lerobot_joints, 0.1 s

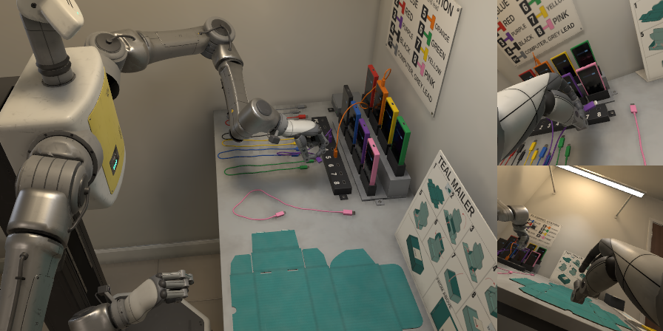R joints -14 68 -71 120 -111 -75 145, 277 -237 94, 84 31 -44, 47 -2 88, 9, tips 17 33 122, 18 68 124, 7 47 81, -11 44 71. L joints 63 54 -91 120 7 -77 121, 647 152 126, 33 -12 -94, -92 -27 -29, 0, tips 19 -44 122, 20 -58 123, 7 -48 68, -11 -47 61. Torso joints 800. Base. Camera 399 -912 1025, 3 76 -65, 100 -8 -4
{"right_j1.pos": -14.1, "right_j2.pos": 68.5, "right_j3.pos": -70.5, "right_j4.pos": 119.9, "right_j5.pos": -110.9, "right_j6.pos": -75.2, "right_j7.pos": 145.1, "right_grip.pos": 9, "right_thumb_x.pos": 16.7, "right_thumb_y.pos": 32.6, "right_thumb_z.pos": 122.0, "right_index_x.pos": 18.0, "right_index_y.pos": 68.4, "right_index_z.pos": 123.8, "right_middle_x.pos": 7.2, "right_middle_y.pos": 47.0, "right_middle_z.pos": 80.6, "right_ring_x.pos": -10.7, "right_ring_y.pos": 43.8, "right_ring_z.pos": 71.5, "left_j1.pos": 62.5, "left_j2.pos": 54.1, "left_j3.pos": -91.4, "left_j4.pos": 120.0, "left_j5.pos": 6.6, "left_j6.pos": -77.0, "left_j7.pos": 121.1, "left_grip.pos": 0, "left_thumb_x.pos": 18.6, "left_thumb_y.pos": -44.2, "left_thumb_z.pos": 122.0, "left_index_x.pos": 19.7, "left_index_y.pos": -57.6, "left_index_z.pos": 122.6, "left_middle_x.pos": 6.9, "left_middle_y.pos": -48.4, "left_middle_z.pos": 68.1, "left_ring_x.pos": -11.2, "left_ring_y.pos": -47.0, "left_ring_z.pos": 60.6, "t1.pos": 800.4, "forward.pos": 0.0, "left.pos": 0.0, "turn_left.pos": 0.0}

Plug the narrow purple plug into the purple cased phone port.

{"right_j1.pos": -14.1, "right_j2.pos": 68.4, "right_j3.pos": -70.5, "right_j4.pos": 119.8, "right_j5.pos": -110.9, "right_j6.pos": -75.2, "right_j7.pos": 145.1, "right_grip.pos": 9, "right_thumb_x.pos": 16.9, "right_thumb_y.pos": 32.7, "right_thumb_z.pos": 122.0, "right_index_x.pos": 17.9, "right_index_y.pos": 68.3, "right_index_z.pos": 123.8, "right_middle_x.pos": 7.1, "right_middle_y.pos": 47.1, "right_middle_z.pos": 80.7, "right_ring_x.pos": -10.8, "right_ring_y.pos": 44.0, "right_ring_z.pos": 71.2, "left_j1.pos": 61.8, "left_j2.pos": 59.9, "left_j3.pos": -93.3, "left_j4.pos": 121.4, "left_j5.pos": -7.6, "left_j6.pos": -68.6, "left_j7.pos": 117.5, "left_grip.pos": 0, "left_thumb_x.pos": 22.6, "left_thumb_y.pos": -77.2, "left_thumb_z.pos": 101.0, "left_index_x.pos": 26.9, "left_index_y.pos": -27.6, "left_index_z.pos": 98.6, "left_middle_x.pos": 6.9, "left_middle_y.pos": -48.0, "left_middle_z.pos": 68.6, "left_ring_x.pos": -11.2, "left_ring_y.pos": -47.0, "left_ring_z.pos": 60.6, "t1.pos": 800.9, "forward.pos": 0.0, "left.pos": 0.0, "turn_left.pos": 0.0}
